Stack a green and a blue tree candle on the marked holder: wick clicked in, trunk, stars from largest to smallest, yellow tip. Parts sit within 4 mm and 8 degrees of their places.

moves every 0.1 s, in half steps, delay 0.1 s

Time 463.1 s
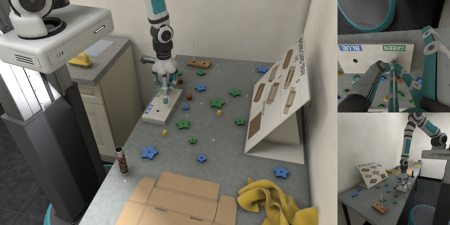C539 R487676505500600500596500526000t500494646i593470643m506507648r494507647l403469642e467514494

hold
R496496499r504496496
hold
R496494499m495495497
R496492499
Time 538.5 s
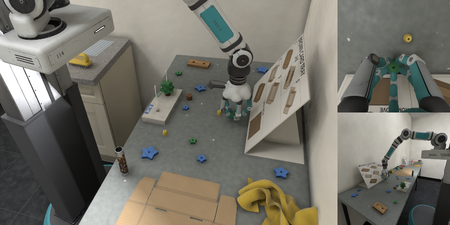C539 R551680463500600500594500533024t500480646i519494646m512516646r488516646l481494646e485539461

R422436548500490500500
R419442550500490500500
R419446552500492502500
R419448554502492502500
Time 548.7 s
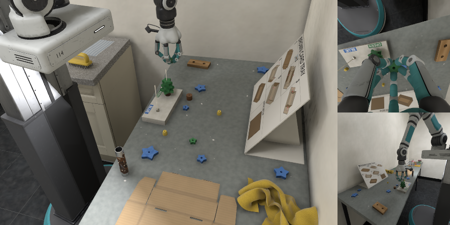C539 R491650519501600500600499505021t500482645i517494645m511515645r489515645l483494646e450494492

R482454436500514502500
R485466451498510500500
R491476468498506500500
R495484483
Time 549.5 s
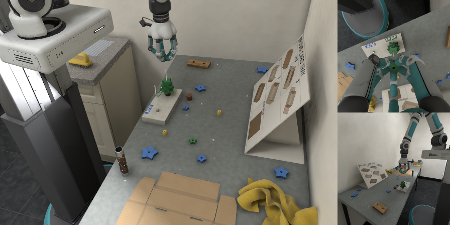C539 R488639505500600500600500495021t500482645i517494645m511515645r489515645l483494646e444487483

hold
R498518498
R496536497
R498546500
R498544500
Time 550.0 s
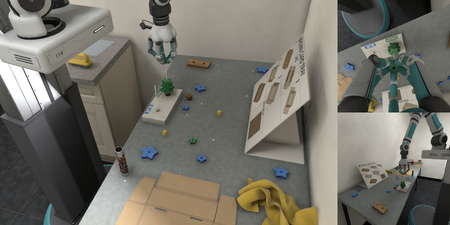C539 R488643505500600500600500495021t500482645i517494645m511515645r489515645l483494646e447489485

R498534498
R496522497
R496518499
R498522500
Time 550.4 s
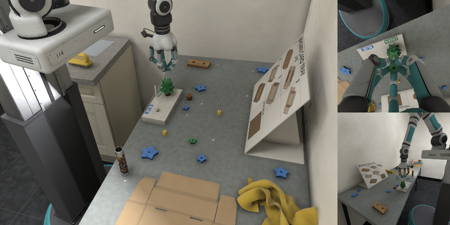C539 R488651505500600500600500495021t500482645i517494645m511515645r489515645l483494646e453494487

R498536500
R498548500
R498546500
R496532497t500502499i495502498m497497498r502497498l504502498
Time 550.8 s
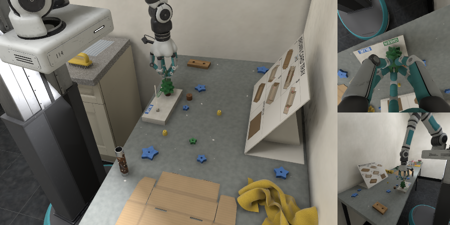C539 R488660505500600500600500495021t500482645i517494645m511515645r489515645l483494646e459502491

R498514498t500501499i498501499m499499499r501499499l501501499
Rt500499500i501500500m500501500r500501500l499500500
R498498500
Rt500499500m501501500r499501500
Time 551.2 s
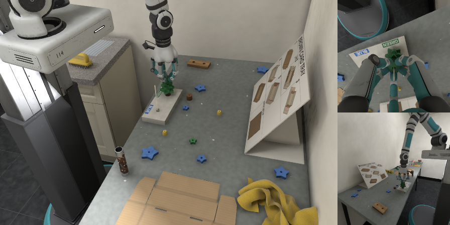C539 R488663505500600500600500495023t500481645i518494646m511516645r489516645l482494646e460503491

Rt500499500i501499500l499499500
Rt500499500
hold
Rt500499500i501500500l498499500
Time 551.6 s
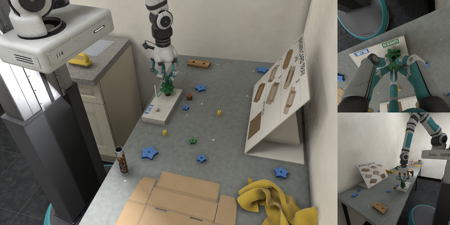C539 R488663505500600500600500495025t500480645i519493646m512517645r488517645l480493646e460503491

Rt500498501i502500501m501501501r499501501
Rt500498501l498500501
R498496498t500497501i503499501m502502501r499502501l498500501
R498486498
R498472500
R498450500r499501500
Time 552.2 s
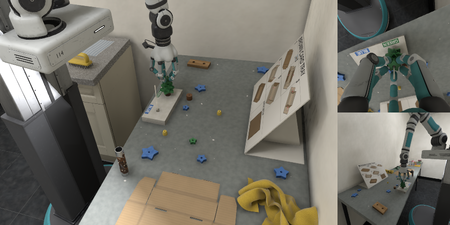C539 R488661505500600500600500495030t500477647i522493647m514519647r487518646l478493647e458501490

R496434497
R499430492500498500500l499500500
R505440481500496500500
R513462457500494500500
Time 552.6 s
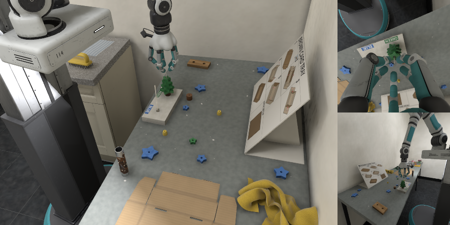C539 R488649504500600500600500496031t500477647i523493647m514519647r486519646l478493647e452493487

R520484434500492500500
R527508417500490500500
R529524407500490500500
R529536405498490500500
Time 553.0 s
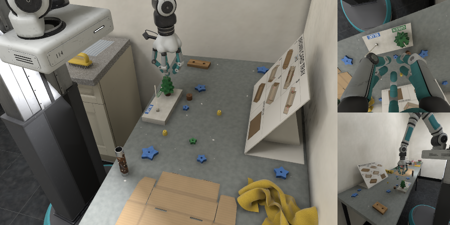C539 R494648487500600501600500503031t500477647i523493647m514519647r486519646l478493647e454492475

R529540407498490500500
R528544409498490500500
R526546411498490500500
R526548413498490500500
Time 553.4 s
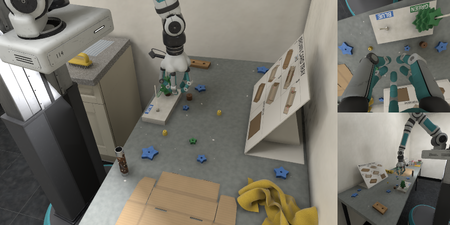C539 R500658468499600500599501511031t500477647i523493647m514519647r486519646l478493647e464499465

R528550413500490498500
R528550413500490498500
R526550415498490498500
R522546425498492500500
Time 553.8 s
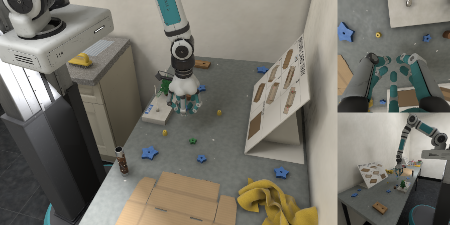C539 R506669449500600500598500518031t500477647i523493647m514519647r486519646l478493647e472510452

R518540434498492500500
R514530450
R510520465
R505510481
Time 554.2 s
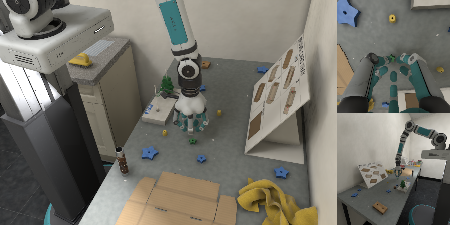C539 R510676438499600500598501522031t500477647i523493647m514519647r486519646l478493647e475517445

R502504490
R499502496
hold
hold
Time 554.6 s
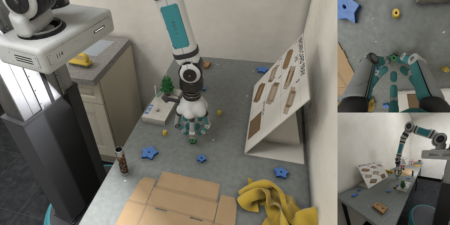C539 R511677437500600500598500522031t500477647i523493647m514519647r486519646l478493647e476518444

hold
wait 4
R498514502500498500500
R498530502500496500500
R498542500
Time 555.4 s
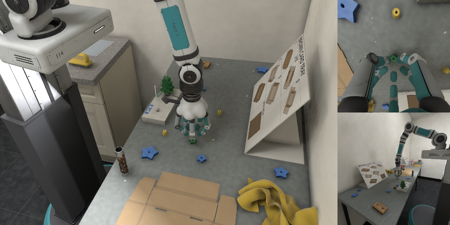C539 R510679437500600499597501523031t500477647i523493647m514519647r486519646l478493647e476519444

R498546498
R498538500
R498522500t500502500i498501500m499499500r501499500l502500500
R498508500t500505500i495502500m497496500r503497500l505501500
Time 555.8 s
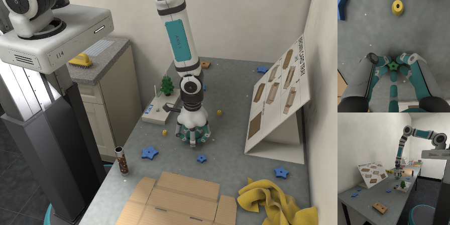C539 R511688437500600499597501524031t500477647i523493647m514519647r486519646l478493647e480528443

R498504500i495502500
Rt500505500i495502500m497496500r503496500l505502500
Rt500504500i495502500m497496500r502496500l505502500
Rr502496500
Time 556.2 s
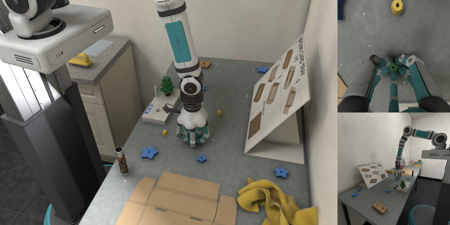C539 R511689437500600500597500524020t500483647i517495647m511514647r489515647l483494647e480529443

Rt500503499i495501498m497496498r502497498l505502498
R496500499t500505497i492502495m495494495r504494496l508503495
R496488499500498500500
R495470503i494502496m496495496r503495497
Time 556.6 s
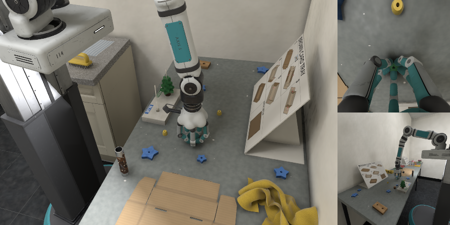C539 R511688437500600499597501524016t500484646i515495646m510513646r490513646l485495646e480529443

R491448521500494498500m496495497
R483432542500490500500
R476428563500488500500
R471430579502488500500
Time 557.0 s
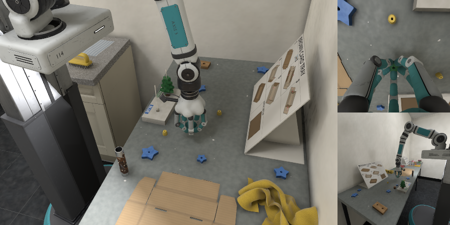C539 R508675445500600499595500530016t500484646i515495646m510513646r490513646l485495646e475516450

R468434586502488500500
R468436588500486500500
R468440590500486500500
R465442592502488500500
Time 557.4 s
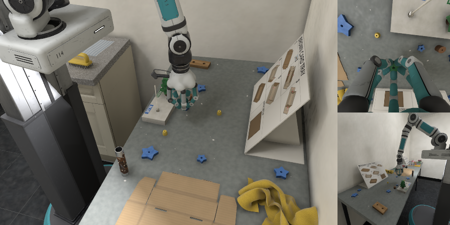C539 R502662464501600499592500539016t500484646i515495646m510513646r490513646l485495646e467503463

R465444594502488502500
R465444594502486502500
R467446594500486500500
R467448592500488500500
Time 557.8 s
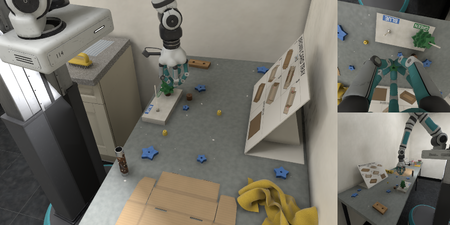C539 R495652482500600499588500547016t500484646i515495646m510513646r490513646l485495646e459495472

R468452588502488500500
R471458579502488500500
R478468561
R483476542502496502500
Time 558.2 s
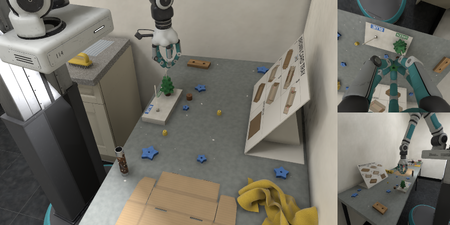C539 R489642500501600499584500554016t500484646i515495646m510513646r490513646l485495646e448488481

R490486525
R494492513r503496497l507501496
hold
hold
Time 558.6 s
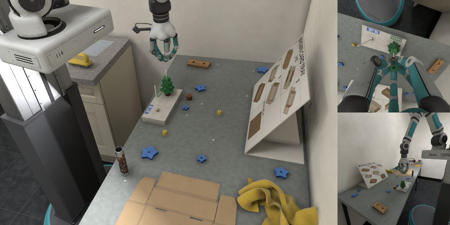C539 R488640505500600500583500555016t500484646i515495646m510513646r490513645l485495646e445487483

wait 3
R498498498
hold
hold
R498516498
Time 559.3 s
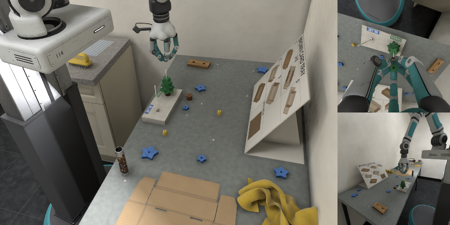C539 R488640505500600500583500555016t500484646i515495646m510513646r490513645l485495646e445487483

R498532498
R498542498
R498544500
R498536500
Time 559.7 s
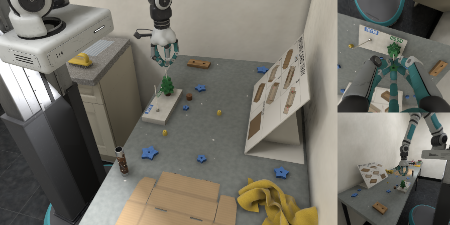C539 R488647505500600500583501555016t500484646i515495646m510513646r490513645l485495646e449490485

R496522497
R496514497
R496518497
R498528500
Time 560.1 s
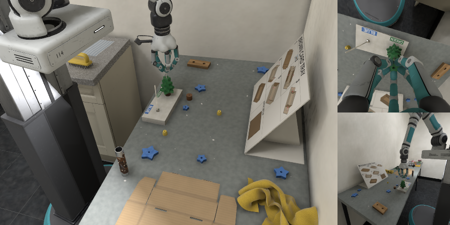C539 R488652505500600500583500555016t500484646i515495646m510513646r490513645l485495646e453495487

R498538500
R498536500
R498526500i496501498m497496498r502497499l505501498
R498512500t500501499i499500499m499499499r501499499l502500499
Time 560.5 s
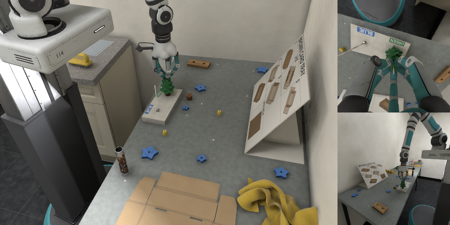C539 R488660505500600500583501555016t500484646i515495646m510513646r490513645l485495646e458500490

Rt500499500i501500500m500501500r500501500l499500500
hold
Rt500499500i501500500m501501500r499501500l499500500
R498500498t500499500l499499500
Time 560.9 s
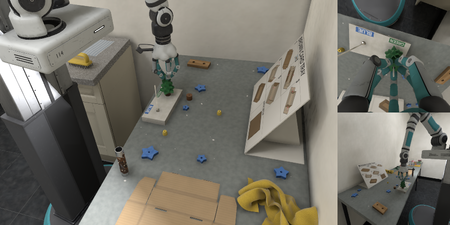C539 R488661505500600500583500555020t500483646i517495646m511514646r490515646l483495646e459501490

Rt500498500i502499500m502502500r498502500l498499500
Rt500498500r499501500l497499500
Ri502499500
Rr501499500
Rm501501500
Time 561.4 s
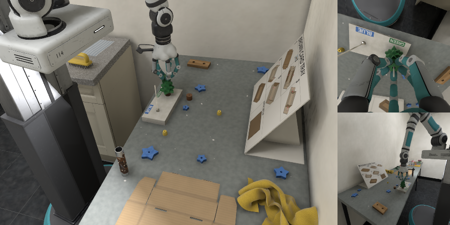C539 R488661505500600500583500555023t500481646i518494646m512515646r489516646l481494646e459501490

Rl501500500
Rl501500500
Rm500501500
Rm499500500
hold
R498492500t500497500i504499500m501502500r499502499l497499500
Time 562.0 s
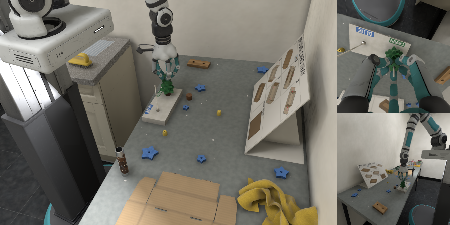C539 R488661505500600500583500555023t500481646i519494646m512516646r489515646l482494646e459501490

R498480500t500496500i505498501m502503501r497503500l496499500
R498464500i504499501r497504501
R496446497
R500442490500502500500
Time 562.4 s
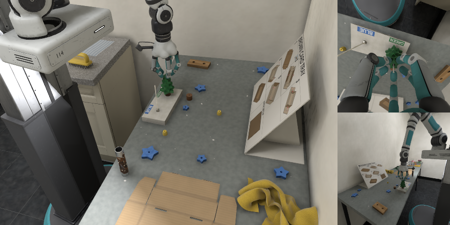C539 R488656505500600500583500555030t500477646i523493646m514519646r487518646l478493646e454496488

R506456475500504500500t500499500
R515480454500506500500
R528506427500508500500
R531524408500508500500
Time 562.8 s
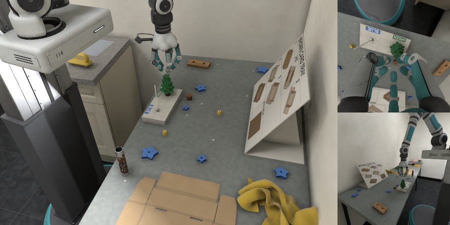C539 R490648498500600500585500552031t500476646i523493647m514519646r486519646l478493646e454493481

R526536399500510500500
R514540397498510500500
R498542396498510500500
R482542398498510498500
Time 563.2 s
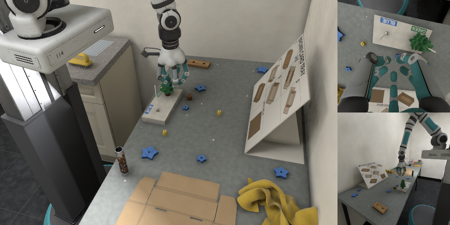C539 R495655480499600500588500547031t500476646i523493647m514519646r486519646l478493646e461497472

R465542401498510498500
R458544408500510500500
R460548421500508500500
R465548440498508500500
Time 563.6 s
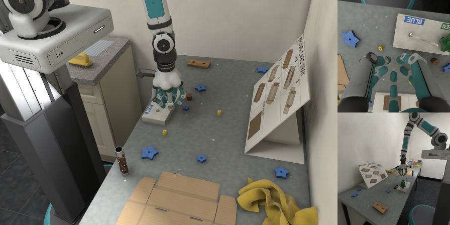C539 R490665459500600500592500540031t500476646i523493647m514519646r486519646l478493646e467503459

R477542464
R487532482
R495520491
R498510498
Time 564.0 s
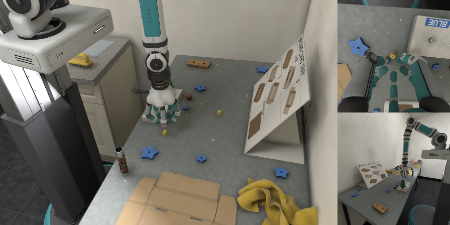C539 R485674450500600500593500537031t500476646i523493647m514519646r486519646l478493646e472510451

hold
hold
hold
R498498498
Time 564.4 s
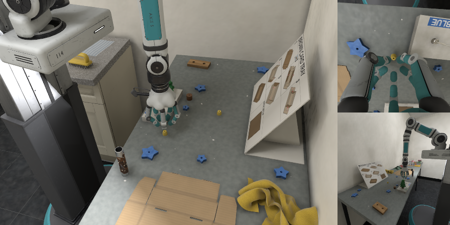C539 R485676450500600500593500537031t500476646i523493647m514519646r486519646l478493646e473512451

hold
hold
R498516500
R498534500
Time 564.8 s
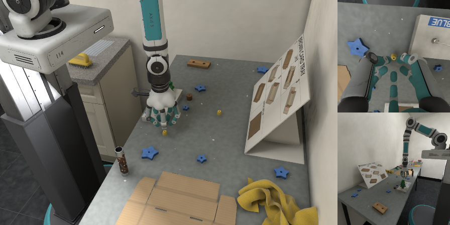C539 R485677449500600500593500537031t500476646i523493647m514519646r486519646l478493646e474513451

R498546498
R498550498
R496540499
R498526500t500501500i498500500m499499500r501499500
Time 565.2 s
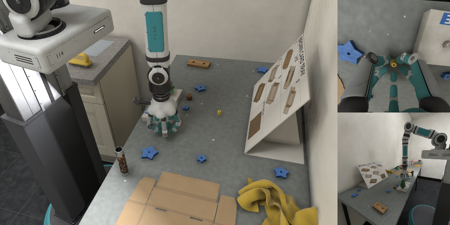C539 R485686449499600500593500537031t500476646i523493647m514519646r486519646l478493646e478521450

R498512500t500504500i495501500m497496500r502497500l504501500
Rt500508500l507502500
Rt500504500i495502500m497496500r503497500
R498502498t500504500i495502500m497496500r503496500l504502500
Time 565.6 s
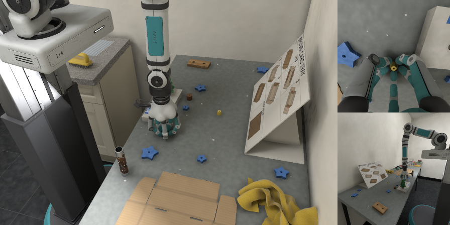C539 R485689449500600500593500537022t500482646i519494647m511515646r488516646l483494646e479524450

Rt500504500i495502500m497496500l504501500
Rr502496500
Rt500502499i496501498m498497498r502497498l504501498
Rt500503497i493502495m496494495r504495496l507502495
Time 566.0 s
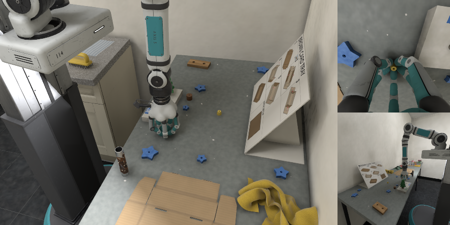C539 R485689449500600500593500537016t500484647i515495647m509513647r491513647l485495647e479524450

R496500499l507502496
R496488499i495502497m496495497r503496498l506502497
R498470500500502498500r502497498
R497444504m497496498
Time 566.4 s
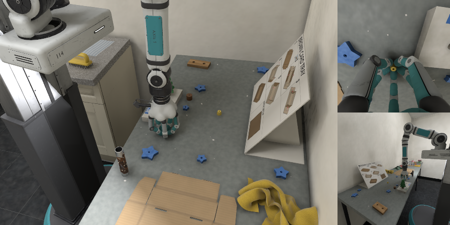C539 R485686449500600500593500537015t500484645i515495645m509512646r491513646l485495646e478522450

R497424508500504500500
R499408518
R499400530500504500500
R499402544500504500500i495501498m497495497
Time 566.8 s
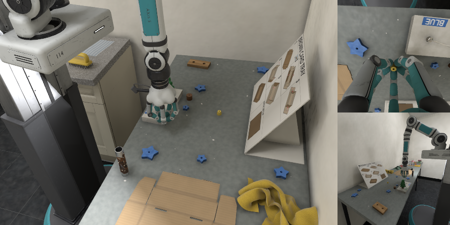C539 R485670452501600500594500535015t500484645i515495645m509512646r491512645l485495646e472509452

R501410557500504502500
R501420571500504502500
R503430582500504500500
R502442591502504500500l506502496
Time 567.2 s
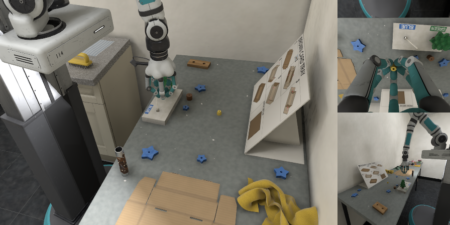C539 R486652465500600499595500532015t500484645i515495646m509512646r491512645l485495646e458493462

R503452596502504500500i495502497
R504462600502504500500
R504470602502504500500l506502497
R503478596502504500500
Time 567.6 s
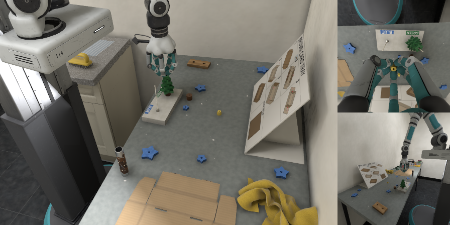C539 R487642489500600499596500528015t500484645i515495646m509512646r491512645l485495645e447486476

R503484583
R502490563502502500500
R501494543
R500498524
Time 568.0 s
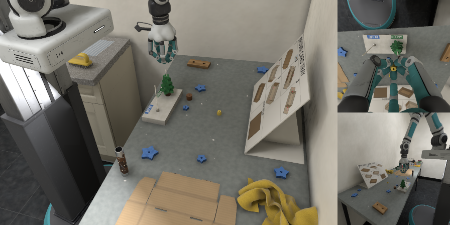C539 R488640503500600499596500527015t500484645i515495645m509512646r491512645l485495646e445486482

R498498512
R497498504
hold
hold
hold
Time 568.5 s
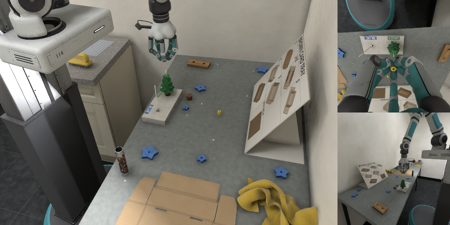C539 R488640505500600500596500527015t500484645i515495645m509512646r491512645l485495646e445487483

hold
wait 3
R498514500
R498530500
R498540500
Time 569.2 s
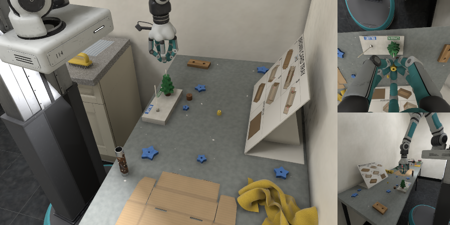C539 R488642505500600500596500527015t500484645i515495645m509512646r491512645l485495646e446487484

R498542498r501498499l507502496
R498534498
R498522498
R498516500
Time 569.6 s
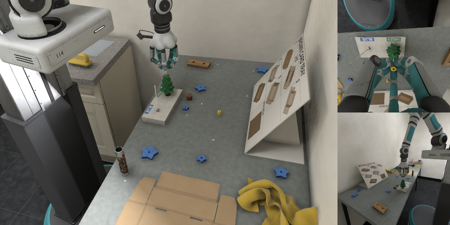C539 R488650505500600500596500527015t500484645i515495645m509512646r491513645l485495645e452493487

R498514500
hold
hold
hold
